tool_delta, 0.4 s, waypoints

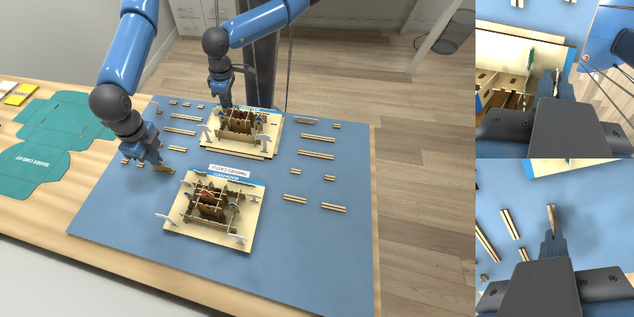R -288 522 330, 0 100 -1, -27 0 -96, 2. L -90 553 565, 0 100 0, 27 0 96, 12. Base. Camera 1421, -8 85 52, 100 9 0

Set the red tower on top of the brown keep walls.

R500500497500500500499 L500500497500500500500 B501500500
